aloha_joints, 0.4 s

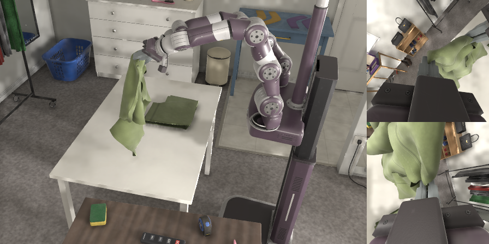R joints -32 40 4 56 -4 32 -59, 639 164 505, 65 36 -66, 73 -8 68, 7. L joints 20 12 2 92 55 30 -116, 604 292 596, 85 -12 -51, -48 -58 -66, 4. Torso joints 805. Base. Camera 26 1530 1264, 23 -77 -59, -95 -31 3
[0.351, 0.205, 0.034, 1.602, 0.960, 0.519, -2.032, 0.05, -0.559, 0.692, 0.064, 0.973, -0.070, 0.567, -1.038, 0.08, 0.805, 0.000, 0.000, 0.000]

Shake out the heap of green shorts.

[0.321, 0.204, 0.003, 1.574, 0.893, 0.523, -1.937, 0.04, -0.558, 0.530, 0.159, 1.187, -0.021, 0.436, -1.047, 0.53, 0.806, 0.000, 0.000, 0.000]
